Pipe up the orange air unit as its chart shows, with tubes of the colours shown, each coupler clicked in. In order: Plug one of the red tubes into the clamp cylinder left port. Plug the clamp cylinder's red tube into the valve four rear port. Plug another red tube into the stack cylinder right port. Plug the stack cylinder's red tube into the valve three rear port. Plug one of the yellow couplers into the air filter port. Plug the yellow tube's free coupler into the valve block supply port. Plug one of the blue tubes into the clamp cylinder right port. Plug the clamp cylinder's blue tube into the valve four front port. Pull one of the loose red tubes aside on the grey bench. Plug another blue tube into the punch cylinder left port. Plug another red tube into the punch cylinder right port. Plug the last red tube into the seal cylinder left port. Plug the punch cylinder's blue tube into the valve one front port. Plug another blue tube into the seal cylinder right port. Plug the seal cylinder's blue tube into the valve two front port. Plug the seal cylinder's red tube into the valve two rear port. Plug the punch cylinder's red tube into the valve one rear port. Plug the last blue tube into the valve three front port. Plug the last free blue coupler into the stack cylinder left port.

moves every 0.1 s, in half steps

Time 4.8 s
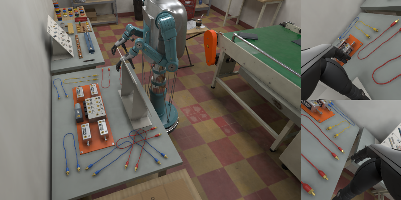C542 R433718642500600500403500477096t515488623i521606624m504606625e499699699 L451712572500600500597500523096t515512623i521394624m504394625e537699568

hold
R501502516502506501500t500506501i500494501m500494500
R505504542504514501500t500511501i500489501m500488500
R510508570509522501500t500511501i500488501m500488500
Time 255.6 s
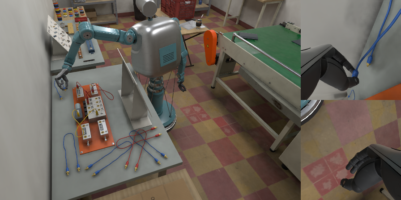C542 R597860691560570461463567564025t515527624i521567625m504567626e573740681 L341733537534570438582510556003t512467624i516443625m506455564e389642577

hold
hold
hold
hold
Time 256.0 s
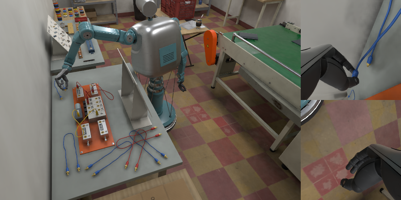C542 R597860691560570461463567564025t515527624i521567625m504567626e573740681 L341733537534570438582510556003t512467624i516443625m506455564e389642577

hold
hold
hold
hold
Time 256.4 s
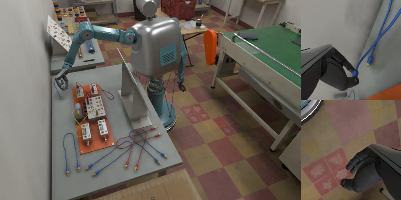C542 R597860691560570461463567564025t515527624i521567625m504567626e573740681 L341733537534570438582510556003t512467624i516443625m506455564e389642577

hold
hold
hold
hold
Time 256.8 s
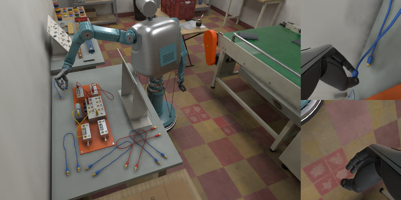C542 R597860691560570461463567564025t515527624i521567625m504567626e573740681 L341733537534570438582510556003t512467624i516443625m506455564e389642577

hold
hold
hold
hold
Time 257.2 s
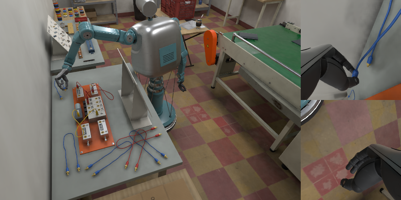C542 R597860691560570461463567564025t515527624i521567625m504567626e573740681 L341733537534570438582510556003t512467624i516443625m506455564e389642577

hold
hold
hold
hold
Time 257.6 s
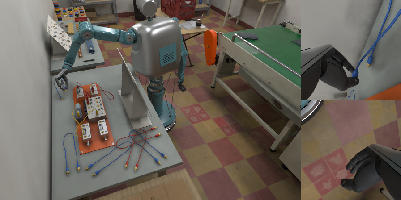C542 R597860691560570461463567564025t515527624i521567625m504567626e573740681 L341733537534570438582510556003t512467624i516443625m506455564e389642577

hold
hold
hold
hold
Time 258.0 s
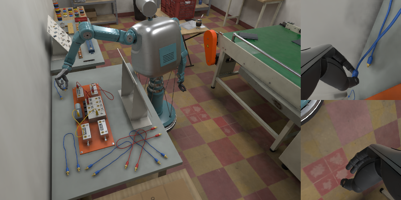C542 R597860691560570461463567564025t515527624i521567625m504567626e573740681 L341733537534570438582510556003t512467624i516443625m506455564e389642577

hold
hold
hold
hold
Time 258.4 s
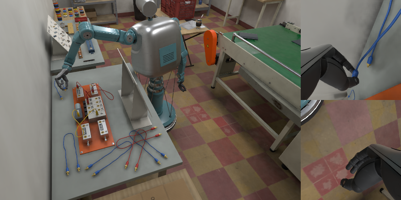C542 R597860691560570461463567564025t515527624i521567625m504567626e573740681 L341733537534570438582510556003t512467624i516443625m506455564e389642577

hold
hold
hold
hold
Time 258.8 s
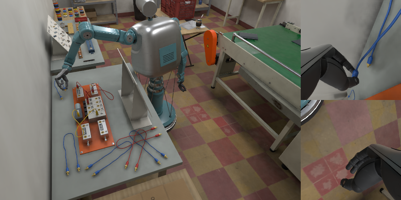C542 R597860691560570461463567564025t515527624i521567625m504567626e573740681 L341733537534570438582510556003t512467624i516443625m506455564e389642577

hold
hold
hold
hold
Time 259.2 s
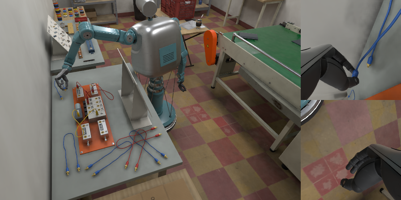C542 R597860691560570461463567564025t515527624i521567625m504567626e573740681 L341733537534570438582510556003t512467624i516443625m506455564e389642577

hold
hold
hold
hold
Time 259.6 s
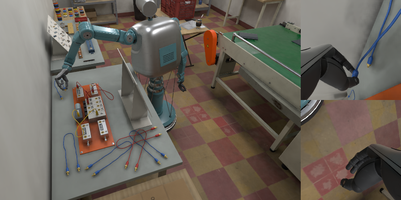C542 R597860691560570461463567564025t515527624i521567625m504567626e573740681 L341733537534570438582510556003t512467624i516443625m506455564e389642577

hold
hold
hold
hold
